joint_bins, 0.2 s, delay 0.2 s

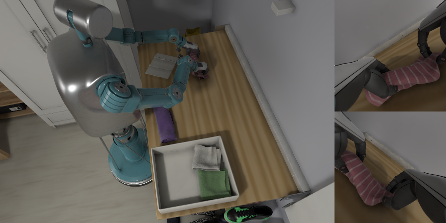R joints 53 0 -65 57 9 -58 77, 595 12 816, 7 19 -98, 98 -21 3, 20, tips 15 30 124, 21 64 125, 4 67 125. L joints 50 17 -46 57 40 -45 16, 628 144 818, -1 -17 -98, -98 20 -2, 18, tips 15 -31 124, 21 -64 125, 4 -65 125. Torso joints 350. Base. Camera 49 -811 1915, 18 52 -84, 88 -47 -11

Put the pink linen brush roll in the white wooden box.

128 130 128 131 128 127 128 63 128 124 128 128 131 129 128 130 128 128 128 128 128 128 128 128 9 128 128 128 128 128 128 128 128 128 128 128 128 128
